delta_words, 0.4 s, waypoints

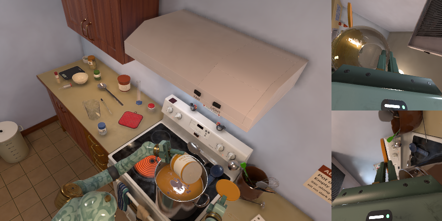R 348 1015 462, 53 26 80, -15 97 -22, 8. L 144 922 646, 84 -37 -40, -21 -89 40, 7. Base. Camera 1375, 5 69 72, 100 -7 0

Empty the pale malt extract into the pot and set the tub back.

R right 0 close 8 L right 2 down 1 near 2 tipaway 1 tipleft 1 close 7
